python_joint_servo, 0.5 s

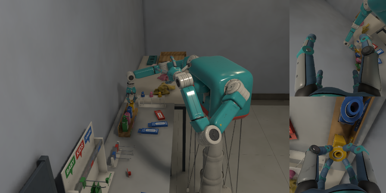R joints 33 65 -33 66 73 -81 51, 462 -574 950, 2 0 -100, 62 -78 2, 38, tips 0 -25 123, 26 0 123, 0 26 123, -26 0 122. L joints 52 41 -7 125 -74 58 -110, 348 70 1419, 3 -100 -7, -97 -1 -22, 126, tips 0 73 123, 73 0 123, 0 -73 123, -73 0 123. Torso joints 589. Base. Camera 817 1456 1956, -20 -88 -43, -97 25 -5
right.servo_j([0.572, 1.133, -0.572, 1.148, 1.267, -1.417, 0.887])
right.gripper.move(0.038)
right.move_thumb(0.000, -0.025, 0.123)
right.move_index(0.026, 0.000, 0.123)
right.move_middle(0.000, 0.026, 0.123)
right.move_ring(-0.026, 0.000, 0.122)
left.servo_j([0.901, 0.713, -0.115, 2.189, -1.284, 1.015, -1.918])
left.gripper.move(0.126)
left.move_thumb(0.000, 0.073, 0.123)
left.move_index(0.073, 0.000, 0.123)
left.move_middle(0.000, -0.073, 0.123)
left.move_ring(-0.073, 0.000, 0.123)
torso.move(0.589)
base.move(0.000, 0.000, 0.000)

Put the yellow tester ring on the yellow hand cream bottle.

right.servo_j([0.568, 1.121, -0.576, 1.134, 1.260, -1.403, 0.880])
right.gripper.move(0.023)
right.move_thumb(0.000, -0.023, 0.122)
right.move_index(0.022, -0.001, 0.122)
right.move_middle(0.000, 0.021, 0.121)
right.move_ring(-0.022, -0.001, 0.122)
